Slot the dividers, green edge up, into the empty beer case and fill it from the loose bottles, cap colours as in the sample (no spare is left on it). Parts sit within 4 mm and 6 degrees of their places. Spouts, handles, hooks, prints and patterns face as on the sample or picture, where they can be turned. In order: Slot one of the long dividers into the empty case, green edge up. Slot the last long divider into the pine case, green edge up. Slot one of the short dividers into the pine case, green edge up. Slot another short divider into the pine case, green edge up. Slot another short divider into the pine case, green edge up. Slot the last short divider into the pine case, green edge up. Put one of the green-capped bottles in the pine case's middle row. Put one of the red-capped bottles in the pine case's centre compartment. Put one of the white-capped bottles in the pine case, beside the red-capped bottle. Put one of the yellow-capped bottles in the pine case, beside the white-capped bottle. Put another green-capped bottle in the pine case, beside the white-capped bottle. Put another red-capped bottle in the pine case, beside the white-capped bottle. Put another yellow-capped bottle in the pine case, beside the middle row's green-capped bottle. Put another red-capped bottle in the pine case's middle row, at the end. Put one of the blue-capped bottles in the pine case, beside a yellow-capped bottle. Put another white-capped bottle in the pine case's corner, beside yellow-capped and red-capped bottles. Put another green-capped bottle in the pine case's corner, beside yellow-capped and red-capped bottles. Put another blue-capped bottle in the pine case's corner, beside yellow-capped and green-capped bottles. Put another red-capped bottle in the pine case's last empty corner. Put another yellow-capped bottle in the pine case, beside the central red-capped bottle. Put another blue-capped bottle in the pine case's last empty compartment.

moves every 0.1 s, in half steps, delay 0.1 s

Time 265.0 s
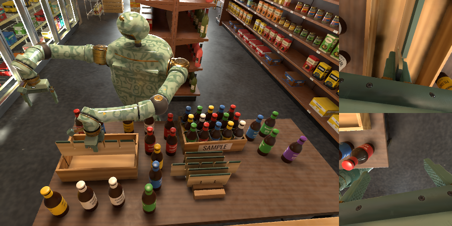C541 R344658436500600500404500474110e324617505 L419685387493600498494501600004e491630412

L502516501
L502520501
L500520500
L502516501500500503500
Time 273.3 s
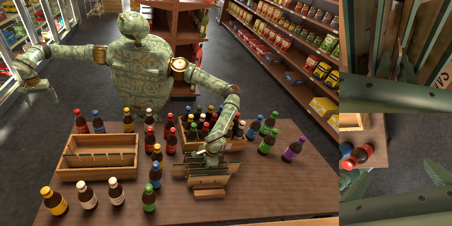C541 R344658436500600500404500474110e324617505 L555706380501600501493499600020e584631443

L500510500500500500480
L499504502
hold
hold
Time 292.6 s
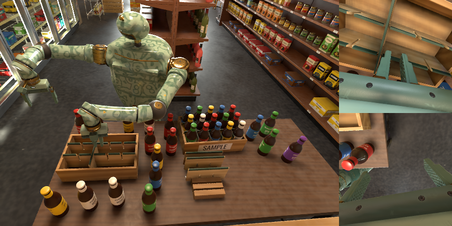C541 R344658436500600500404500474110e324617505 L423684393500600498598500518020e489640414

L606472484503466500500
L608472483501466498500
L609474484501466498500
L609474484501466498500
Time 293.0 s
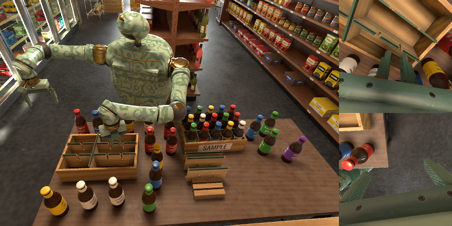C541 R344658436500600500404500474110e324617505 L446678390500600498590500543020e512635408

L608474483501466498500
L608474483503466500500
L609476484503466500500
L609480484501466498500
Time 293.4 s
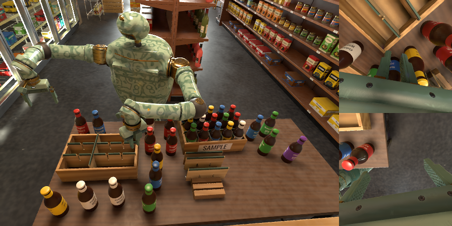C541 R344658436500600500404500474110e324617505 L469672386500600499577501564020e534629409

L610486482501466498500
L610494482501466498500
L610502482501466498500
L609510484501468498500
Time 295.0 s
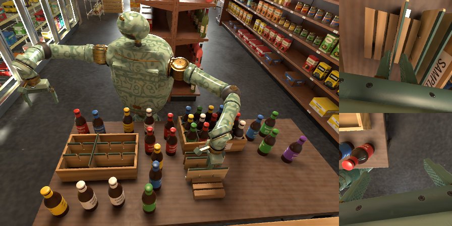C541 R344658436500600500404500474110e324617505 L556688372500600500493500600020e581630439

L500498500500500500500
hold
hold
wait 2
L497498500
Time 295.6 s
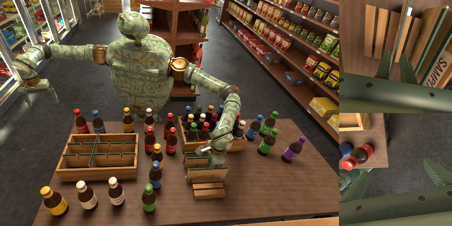C541 R344658436500600500404500474110e324617505 L556688372500600500493500600020e581630439

hold
L499500502
hold
hold
hold
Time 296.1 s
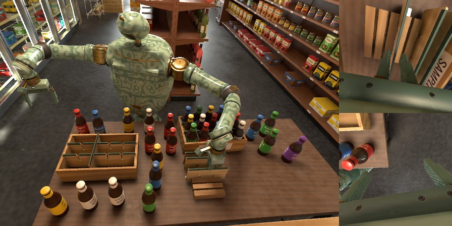C541 R344658436500600500404500474110e324617505 L555688372500600500493500600020e581630439

L502520501
L502544501
L500566500
L499576502
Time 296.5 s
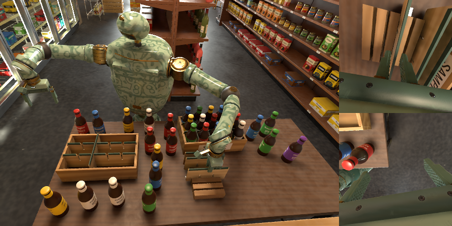C541 R344658436500600500404500474110e324617505 L556695372500600500493500600020e581631439

L499568502
L502552501
L502530501
L500510500498500499480
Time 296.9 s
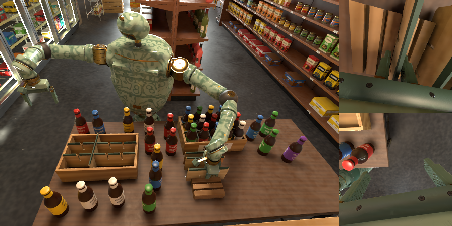C541 R344658436500600500404500474110e324617505 L556709372501600501493499600020e579636438

L499502502
L499502502
hold
L500498500
L500478500
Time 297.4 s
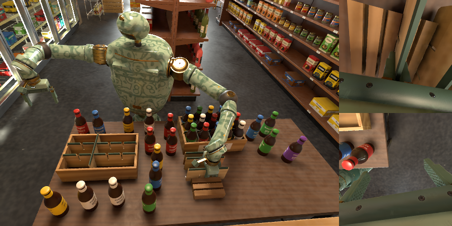C541 R344658436500600500404500474110e324617505 L556709372501600500493500600004e579637438

L500454500
L500436503
L500428503
L500424500
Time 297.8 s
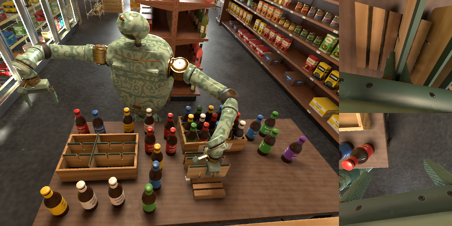C541 R344658436500600500404500474110e324617505 L556701372501600500493500600004e581634439

L500422500
L500430500
L502444501
L500468500
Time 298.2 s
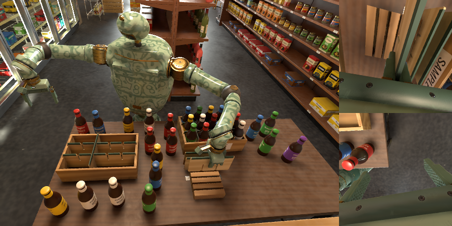C541 R344658436500600500404500474110e324617505 L555685372501600500493500600004e582629440

L500488500
hold
hold
L478486506500490500500
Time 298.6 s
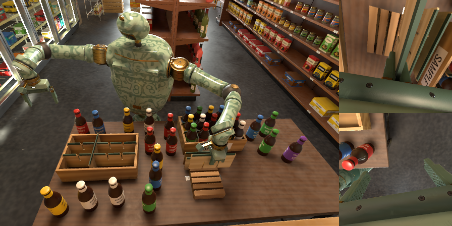C541 R344658436500600500404500474110e324617505 L556681372501600500493500600004e582628439

L453470511500482500500
L430456514500474500500
L418448517502468501500
L412444518502466501500
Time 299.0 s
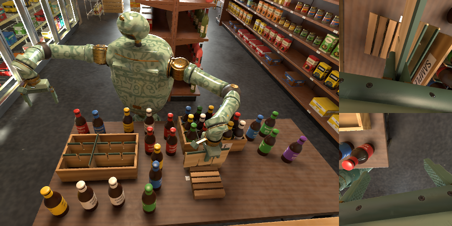C541 R344658436500600500404500474110e324617505 L546675374501600500480500598004e580627437

L410444518500466500500
L408448520500466500500
L406456520502466501500
L400470521502466501500
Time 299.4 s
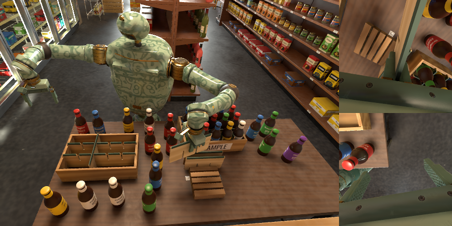C541 R344658436500600500404500474110e324617505 L527663378501600500456501590004e574622430

L397484521500464500500
L396494523499464502500
L396498523500466503500
L396498523502466501500
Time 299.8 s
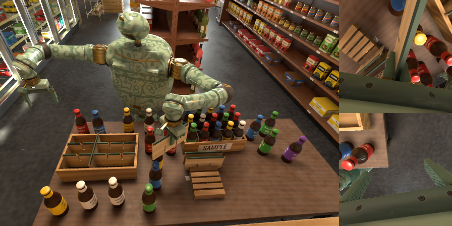C541 R344658436500600500404500474110e324617505 L505659382502600500434501575004e563617421

L396500523502466501500
L394498521499466502500
L396498520499466502500
L397504521499464502500
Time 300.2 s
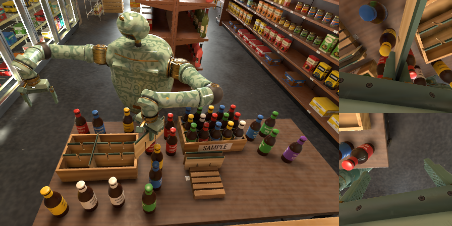C541 R344658436500600500404500474110e324617505 L482659386502600500417501556004e547612413

L397512521499464502500
L400524521500466503500
L403534520500466503500
L404540519499466502500
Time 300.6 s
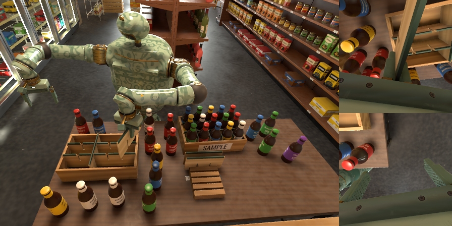C541 R344658436500600500404500474110e324617505 L459662391502600500405502532004e528609409

L404542519499466502500
L404542519499466502500
L410544518499468502500
L439548513499476502500
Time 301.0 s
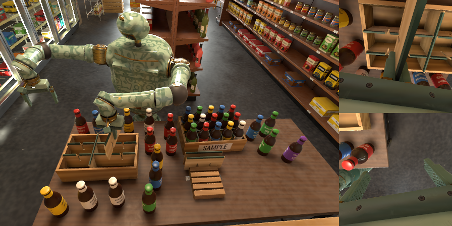C541 R344658436500600500404500474110e324617505 L436672395502600500400502503004e503612409

L469548507500486503500
L492530501500494503500
L500510500
hold
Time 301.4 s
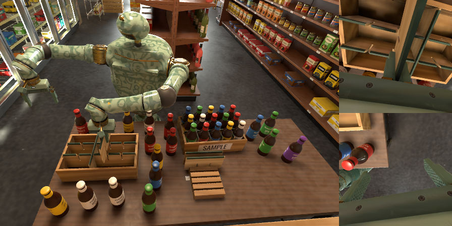C541 R344658436500600500404500474110e324617505 L429680396501600500400501494004e499616410

hold
hold
hold
L503498500
L503498500
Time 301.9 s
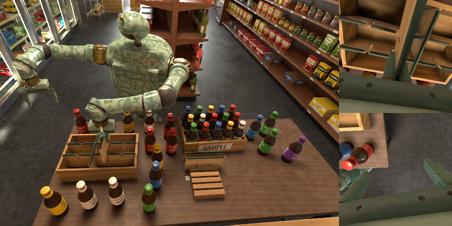C541 R344658436500600500404500474110e324617505 L429681396501600499400501494004e499616409

hold
hold
L502502501
L502506501
L500516500
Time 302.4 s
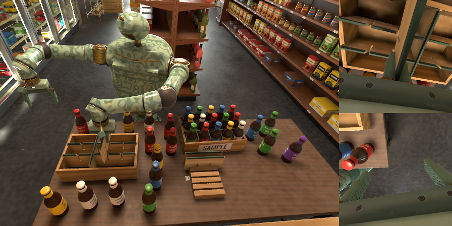C541 R344658436500600500404500474110e324617505 L430681396501600499400501494004e500616409

L500528500
L500534500
L502536501
L502540501
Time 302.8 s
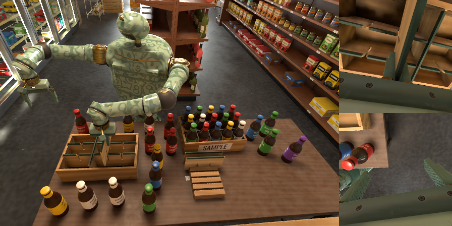C541 R344658436500600500404500474110e324617505 L430686396501600500400501494004e499620409

L500548503
L499562502
L500570500
L502566501
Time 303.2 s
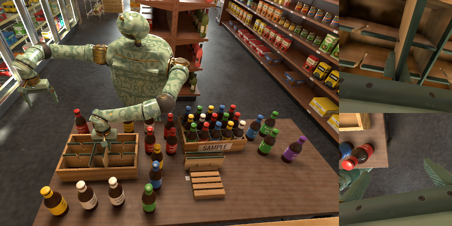C541 R344658436500600500404500474110e324617505 L430698396501600500400501494004e498627410

L502554501
L502532501
L500512500500500500516
L500502500
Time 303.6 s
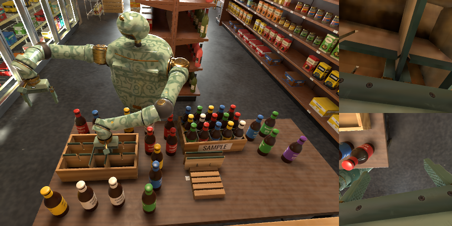C541 R344658436500600500404500474110e324617505 L430710396501600499400501494004e497634411

hold
hold
hold
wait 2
L502474501
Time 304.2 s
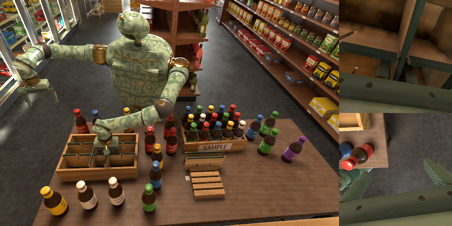C541 R344658436500600500404500474110e324617505 L430710396501600500400501494020e497635411

L502444501
L503418500
L510406500500502500500
L534410499500512500500
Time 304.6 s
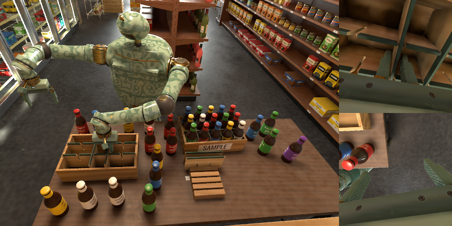C541 R344658436500600500404500474110e324617505 L430697396501600499400501494020e499628409

L561422497500524500500
L583442494500532500500
L597458493501536498500
L602466493501536498500
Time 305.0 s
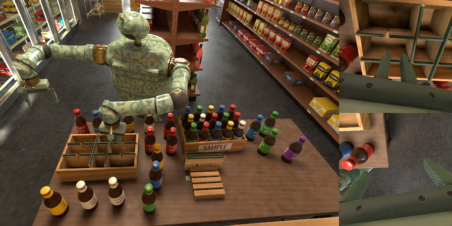C541 R344658436500600500404500474110e324617505 L447681395501600499401501516020e517617407

L602468493501536498500e599498507
L602468493501536498500
L603468492501536498500
L605470493501538498500
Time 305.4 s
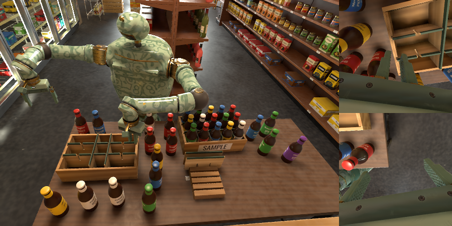C541 R344658436500600500403500474110e324617505 L469673394500600500409500542020e539616410

L606476494501538498500
L607484493501536498500
L607492493501536498500
L607502493501536498500
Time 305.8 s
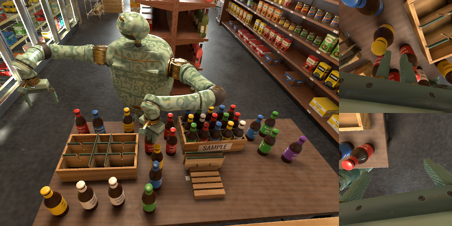C541 R344658436500600500404500474110e324617505 L491670392500600500424500565020e559617418

L607512493501536498500
L605522493498536499500
L602528493498536499500
L602532493501536498500
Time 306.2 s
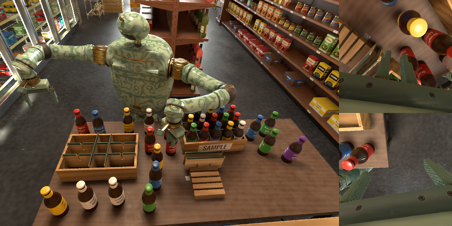C541 R344658436500600500404500474110e324617505 L511673391500600500442500581020e571621427

L600534492501536498500
L599536494498536499500
L599536494498536499500
L599534494500536500500
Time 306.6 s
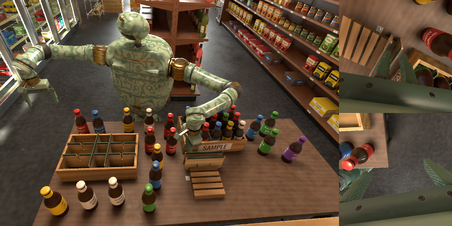C541 R344658436500600500404500474110e324617505 L533681390500600500466500594020e582625440

L596534494500534500500
L581528495498530499500
L559520496498522499500
L531510499498512499500
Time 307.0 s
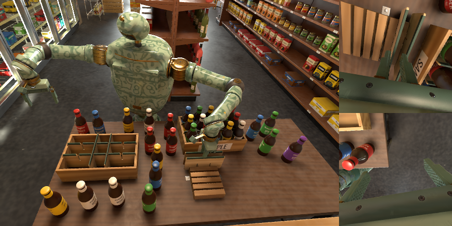C541 R344658436500600500404500474110e324617505 L552688388500600501489499599020e588626450

hold
hold
hold
hold
L500500500
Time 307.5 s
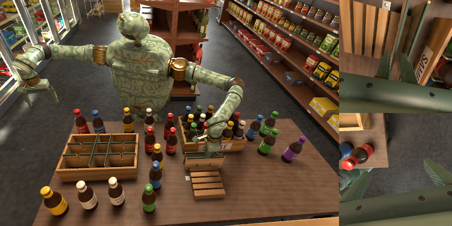C541 R344658436500600500404500474110e324617505 L554688388500600500493500600020e589626451

L500512500
L500532500
L500554500
L500572503
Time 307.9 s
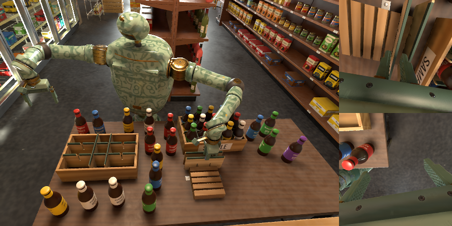C541 R344658436500600500404500474110e324617505 L554693388500600500493500600020e589626451

L500572503
L500560500500500500500
L500542500
L500520500
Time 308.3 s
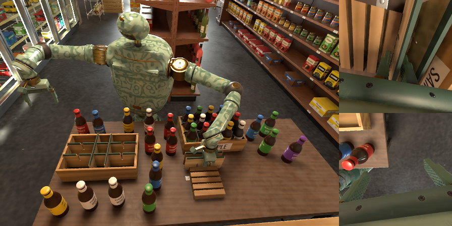C541 R344658436500600500404500474110e324617505 L554708388501600501493499600020e587630448

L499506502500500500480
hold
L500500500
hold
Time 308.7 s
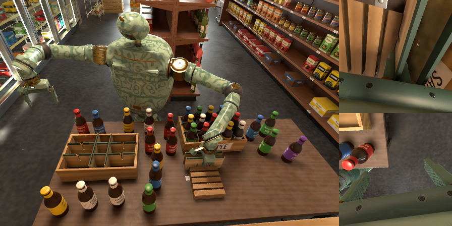C541 R344658436500600500404500474110e324617505 L554710388501600501493499600003e587631448

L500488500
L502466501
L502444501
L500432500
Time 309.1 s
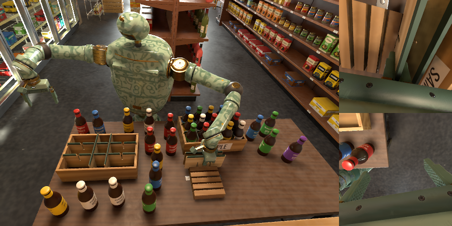C541 R344658436500600500404500474110e324617505 L554705388501600501493499600004e587630449

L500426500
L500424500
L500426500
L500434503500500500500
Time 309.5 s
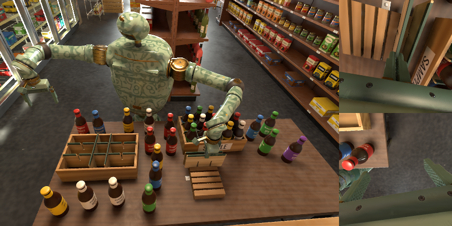C541 R344658436500600500404500474110e324617505 L554689388500600501493500600003e589627451

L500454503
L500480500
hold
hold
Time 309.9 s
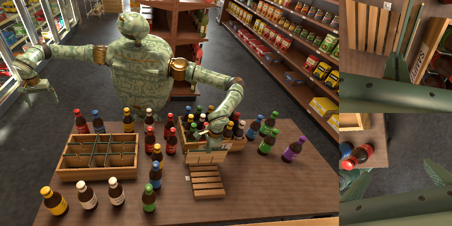C541 R344658436500600500404500474110e324617505 L554681388500600501492500600003e589625451

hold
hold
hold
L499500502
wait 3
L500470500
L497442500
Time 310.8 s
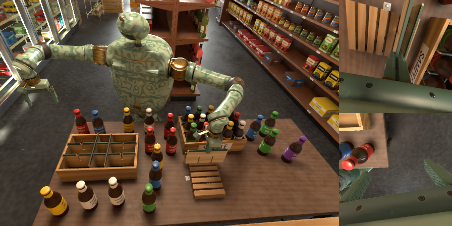C541 R344658436500600500404500474110e324617505 L554681388500600501493500600003e589625451

L482422504500492500500
L461416505500482500500e490482477
L437430506500474500500
L418448507500466500500
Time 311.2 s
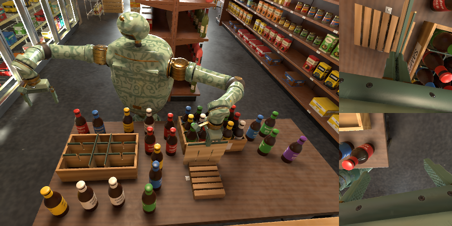C541 R344658436500600500404500474110e324617505 L550666389500600500486500599003e588622449

L410460508502462501500
L409460510502462501500
L407460511500462500500
L409462510500462500500
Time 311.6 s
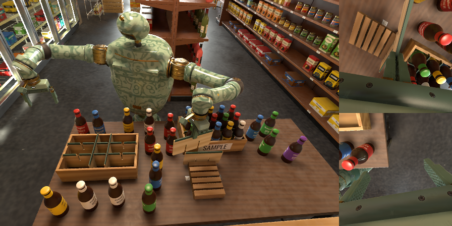C541 R344658436500600500404500474110e324617505 L531656390501600500460500592003e581619439

L409462510499462502500
L406466510500462503500
L405474512502462501500
L403484510500462500500
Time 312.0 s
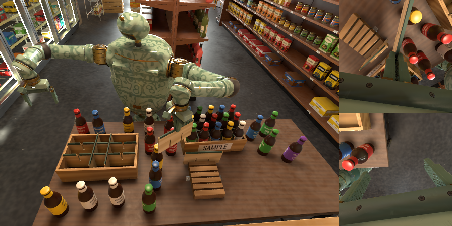C541 R344658436500600500404500474110e324617505 L511648392501600500436500576003e570611428

L403492510499462502500
L403498510499462502500
L401500509499464502500
L400500511500462503500
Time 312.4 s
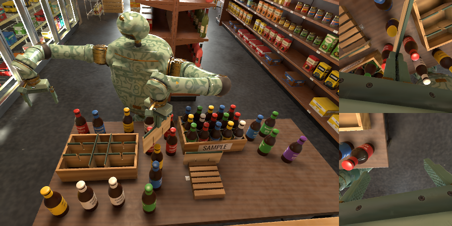C541 R344658436500600500404500474110e324617505 L490646394502600500416501555003e555604419

L401508509500462503500
L404520509499462502500
L410536511499462502500
L414548509499462502500
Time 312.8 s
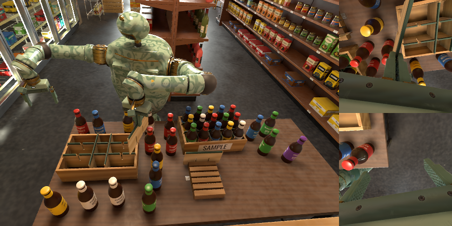C541 R344658436500600500404500474110e324617505 L466649396502600500403502525003e533599412

L418556507499464502500
L425558508499464502500
L449558506500472503500e456536488
L475554503500484503500e480540490
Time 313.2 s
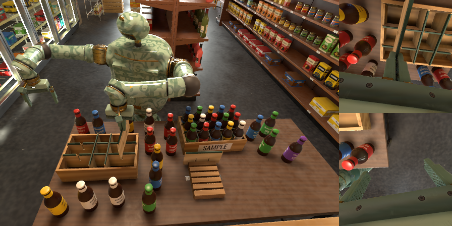C541 R344658436500600500404500474110e324617505 L450660398502600499400502501003e520601410

L493534499e494520495
L500510500499498502500e498504499
hold
hold
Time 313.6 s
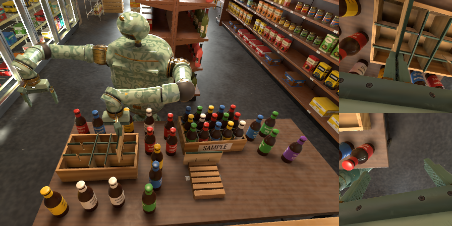C541 R344658436500600500404500474110e324617505 L447667398501600499400501493003e518606409

hold
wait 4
L501502498
L501508498
L502518501
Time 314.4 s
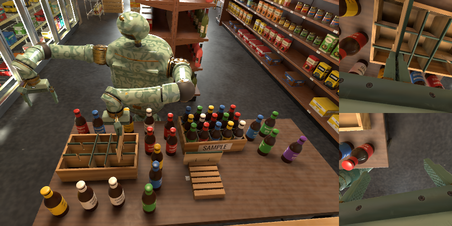C541 R344658436500600500404500474110e324617505 L447667398501600499400501493003e518606409

L500528503
L500534503
L502536501
L500542500
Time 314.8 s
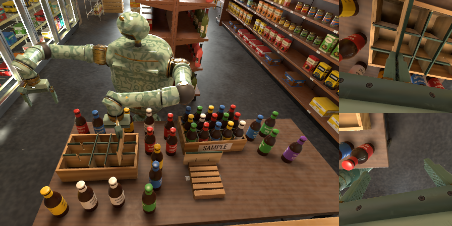C541 R344658436500600500404500474110e324617505 L447673398501600499400501493003e518610408

L500548500
L502560501
L502568501
L499566502
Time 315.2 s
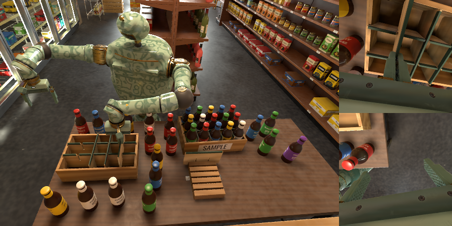C541 R344658436500600500404500474110e324617505 L447684397501600499400501494003e517616407

L500556500
L502534501
L502512501500500500517
L502502501
